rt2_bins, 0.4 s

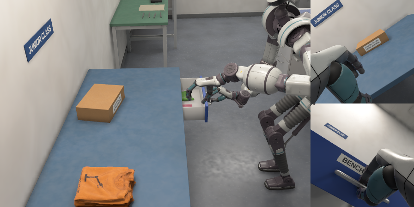R 555 -43 698, 91 1 -41, 41 0 91, 0, tips 21 42 152, 29 57 151, 7 56 151. L 672 380 940, 34 -2 -94, -94 7 -34, 59, tips 21 -18 154, 30 -98 155, 6 -98 155. Base. Camera 835 2038 1892, 4 -86 -51, -100 -2 -4

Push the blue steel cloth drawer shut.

0 158 128 128 128 128 128 255 128 128 128 128 128 128 128 128 128 128 128 128 128 128 128 129 128 128 128 128 128 128 128 128 128 128 128 128
